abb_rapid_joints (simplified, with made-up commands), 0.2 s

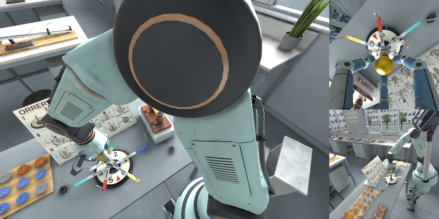R joints -38 15 115 -6 45 21, 334 258 1012, 0 0 -100, 94 35 0, 50, tips 0 -33 146, 28 16 147, -29 16 147. Torso joints 294. Base. Camera 34 168 1541, 52 -34 -78, -55 -84 0
MoveAbsJ [-37.6,15.0,114.6,-6.1,45.3,21.3], v10, fine, tool0;
g_MoveTo 49.8;
Set_thumb [0.0,-33.1,146.3];
Set_index [28.0,16.4,146.5];
Set_middle [-28.8,16.4,146.9];
Set_torso [294.5];
Set_base [0.0,0.0,0.0];

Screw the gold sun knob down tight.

MoveAbsJ [-37.7,15.1,114.5,-6.5,45.6,-5.3], v10, fine, tool0;
g_MoveTo 49.7;
Set_thumb [0.0,-32.9,147.1];
Set_index [27.8,16.4,146.5];
Set_middle [-28.0,16.3,146.9];
